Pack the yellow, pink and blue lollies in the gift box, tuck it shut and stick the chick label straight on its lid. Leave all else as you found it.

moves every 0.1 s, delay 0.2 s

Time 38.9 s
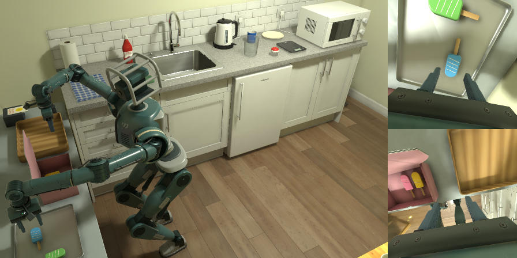C536 R315748596500600500457500590059e333705668 L332780465500600501414501450056e402727493

L500501500
L500507500500499500500
L499514501
L500520501500498500500
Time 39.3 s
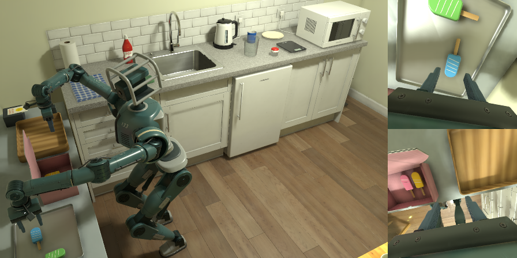C536 R315748596500600500457500590059e333705668 L332780465500600500414500449056e402727492

L500523501500498500497
L500522500
L500519500500500500497
L500514500
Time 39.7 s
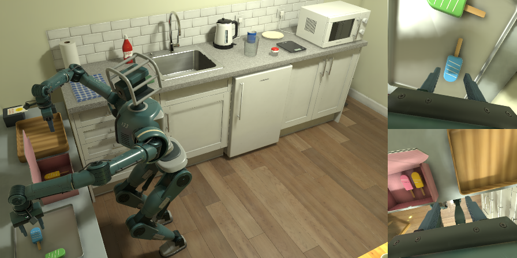C536 R315748596500600500457500590059e333705668 L332788465500600500415500447053e403730491

L500510500500500500497
L500506500
L500502500500500500497
L500500500
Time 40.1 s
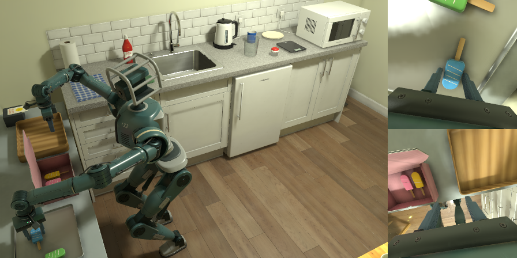C536 R315748596500600500457500590059e333705668 L332795465500600500415500447047e403733490

L500500500500500500497
hold
L500500500500500500497
hold
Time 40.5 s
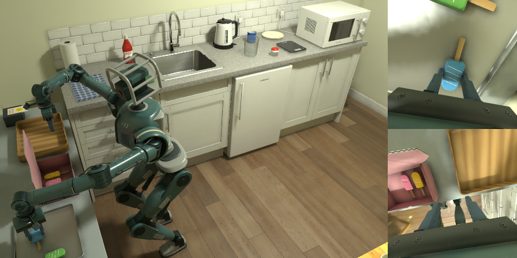C536 R315748596500600500457500590059e333705668 L332795465500600500415500447041e403733490

hold
L500500500500500500497
hold
hold
L500500500500500500497
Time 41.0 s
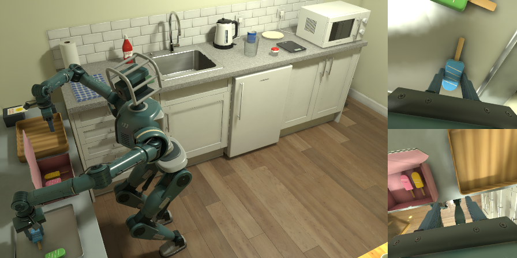C536 R315748596500600500457500590059e333705668 L332795465500600500415500447037e403733490

L500498500
L500490500
L500479501500501500500
L503468502500504500497
L507463504500509500500
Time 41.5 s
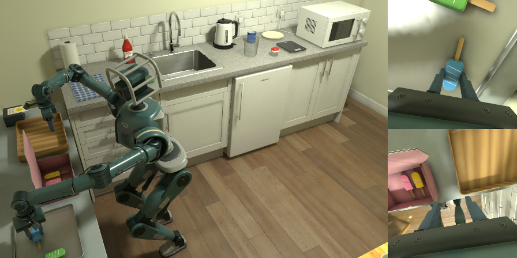C536 R315748596500600500457500590059e333705668 L332792465500600500415500447035e403731491

L511468506500514500500e514478498
L514478509500517500500e518483494
L516486509500518500500e520490491
L517491509500520500500e521493491
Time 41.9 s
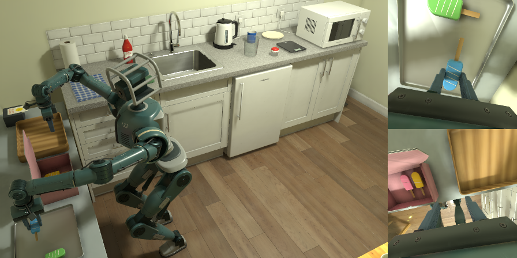C536 R315748596500600500457500590059e333705668 L334779467500600500409500458033e407725490

L519493511500524500500
L523493514500528500500
L530493518500536500500
L535494520500543500500
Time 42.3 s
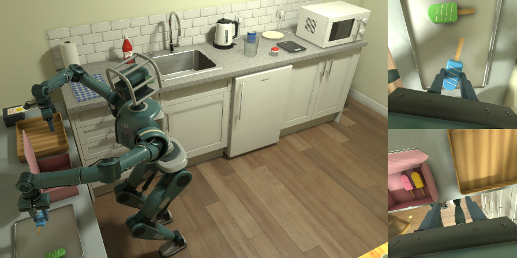C536 R315748596500600500457500590059e333706668 L342775471500600500401500489033e416721486

L536495521500543500500
L532496519500539500500e532502492
L525498515500531500500e524502495
L519499512500524500500e517503496
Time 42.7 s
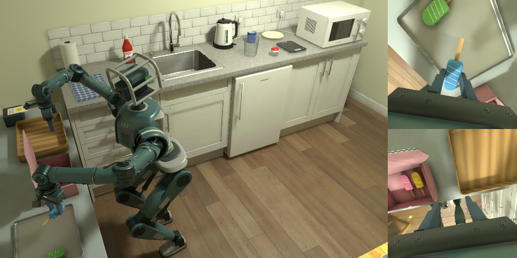C536 R315748596500600500457500590059e333706668 L357772481500600500415500552033e435722480

L514500513500520500500e512503497
L512500515500519500500e509503498
L507500521500519500500e503500500
L501499527500517499500
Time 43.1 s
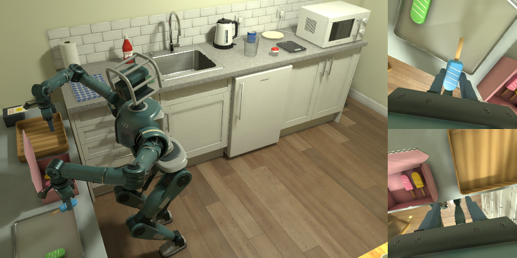C536 R315748596500600500457500590059e333705668 L365771486499600500436500577033e440723479

L489499536500512499500
L478500542501506500500
L471500545
L469500545e459485517
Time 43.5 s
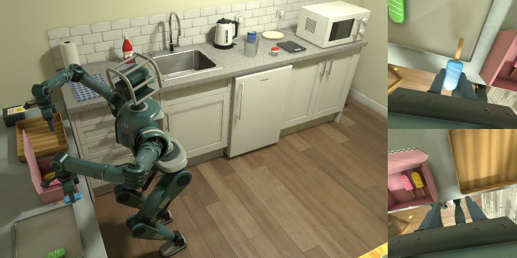C536 R315748596500600500457500590059e333706668 L365771497500600499457501590033e438722480

L469500545e459486520
L469500544e460489522
L472500542
L474500537500500500500
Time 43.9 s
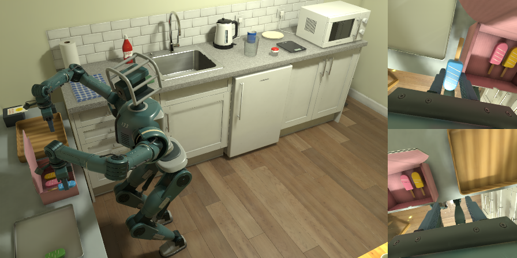C536 R315748596500600500457500590059e333705668 L351771517500600500458500591033e421716486

L481500527
L489500516
L496500506
L499500502
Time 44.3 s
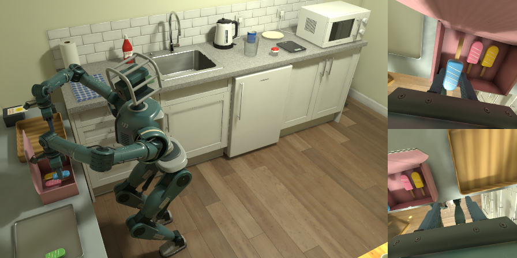C536 R315748596500600500457500590059e333705668 L340772532500600500458500591033e406714495

hold
hold
L500510499
L500521499
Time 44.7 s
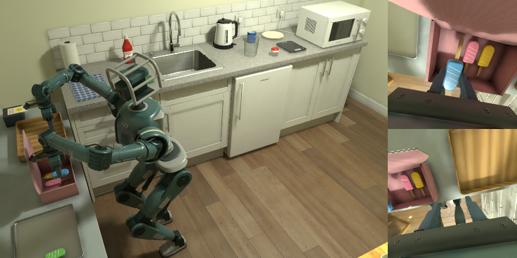C536 R315748596500600500457500590059e333705668 L339772534500600500458500591033e405714496

L500532500e496510498
L500536500
L500535500
L500531500
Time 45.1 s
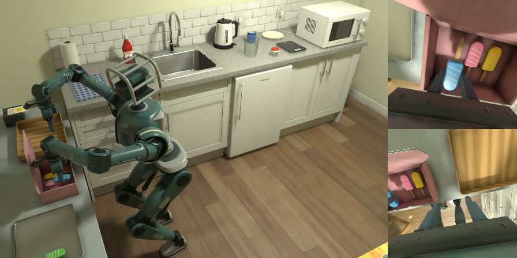C536 R315748596500600500457500590059e333706668 L339784534500600500458500591033e403718495

L500523500
L500515500500500500514
L500507500
L500502500
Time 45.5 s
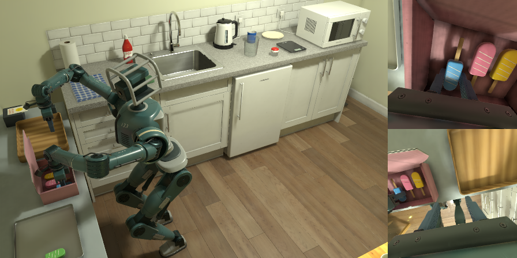C536 R315748596500600500457500590059e333706668 L339795534500600500458500591034e402723494

hold
hold
hold
R500500497500505499500 L500490500
R500500494499511498495 L500478500500499500500
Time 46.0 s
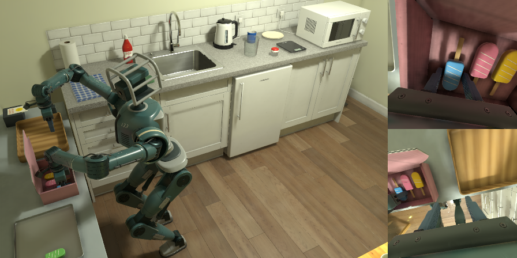C536 R315748596500600500457500590059e333706668 L339795534500600500458500591047e402724494

R501500489498519497500 L501466498501497500500e507483502
R501500485498526495494 L502459494501494499500
R501500483498530495500 L504460489502489499500
R500499482498532495496e502495488 L507466484503483499497
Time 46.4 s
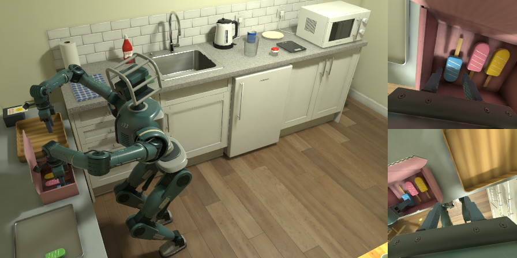C536 R315748592503600498478503597050e333705666 L339784533500600501455499589047e403720495

R498497482498533494500e503494488 L509465477504476498500
R495495483498533494497e502495488 L511462472505471497500
R490493484498533494500e502496489 L511460469506468497500
R486489486497533495500 L510460469506466497500
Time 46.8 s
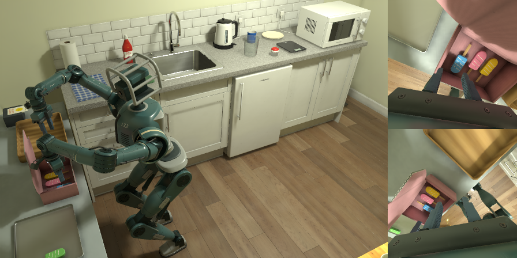C536 R314747584511599491532505595043e334703659 L343766524501600507427496568044e413713492

R481485488497533495500 L504462472506465497500
R478484490498531495500 L496465475506465497500
R478486491498526495500 L486471478506465497497e496491508
R480489492499522496497 L480475482506466497500e489491512
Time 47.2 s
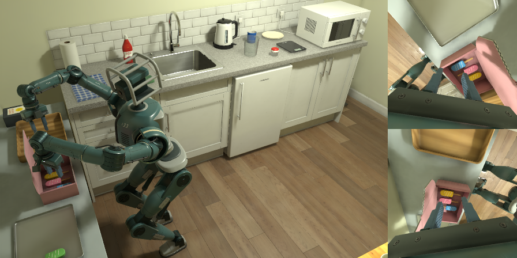C536 R308742579512598483569504572043e334702655 L346751512499599515404495528044e419710490

R478492492499518497500 L478479486506469498500e486493513
R477496491499514498500 L479484488505474498500
R481500492499509499500 L477490488503479499500
R486503494 L475495488502483499500
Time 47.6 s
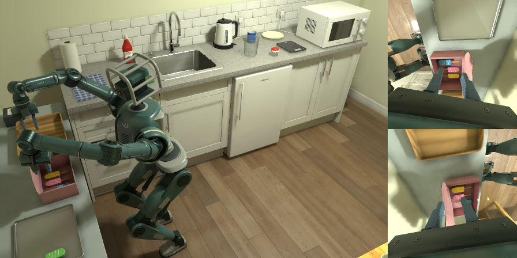C536 R298738574512597477589500545040e334703646 L337740504492597523403498475041e414706496

R493503497 L479500490501489499500
L484503492
L492503496500499500500
L497501499
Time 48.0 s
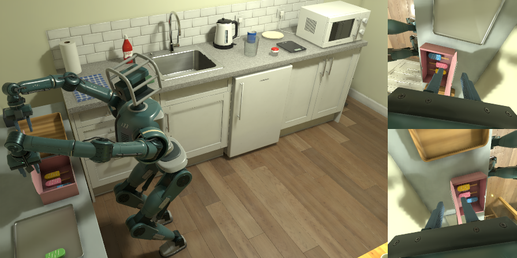C536 R294739573511597476591499542040e334705642 L328739500490597523409500458041e406707500

hold
hold
R500509498 L500509502500500501497
R502519496500500500494 L500519504
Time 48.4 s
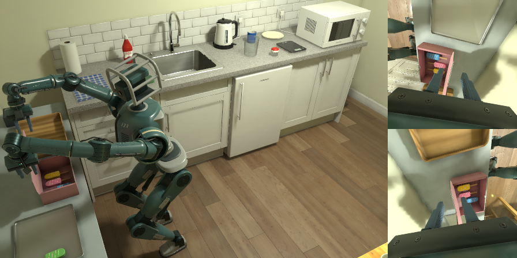C536 R294739573511597476591500542040e334705642 L327739500490597523409500458041e403708502

R503525494 L498524506500500501495
R502525494500500500464e497503504 L497524506500500500462
R502520495 L498520505
R502514497 L499515504
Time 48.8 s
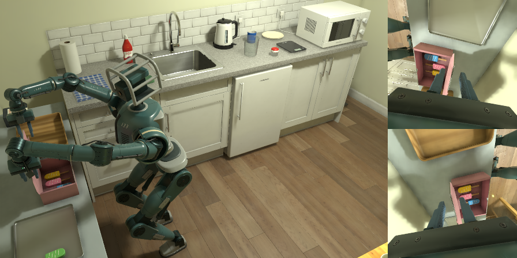C536 R295747571511597477591500542030e332707644 L326747502488597523409499458030e406710498

R501508499 L499507502
L500502500
hold
hold
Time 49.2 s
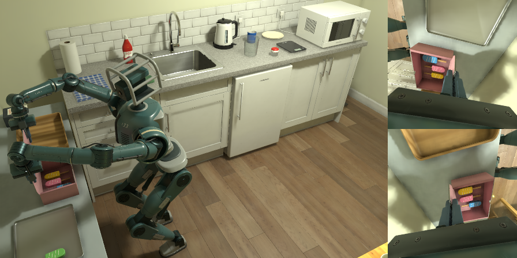C536 R295752570511597476591500542002e331708644 L326752503489597523409500458002e406712497

R501500500500506500500 L501500501500495500500
R503501501500512500500 L503500502500488500500
R505501502500519500500 L505500504500481501500
R507501502500525500500 L506500505501475500500e520488495
R509501501500530500500 L506500507501471500500
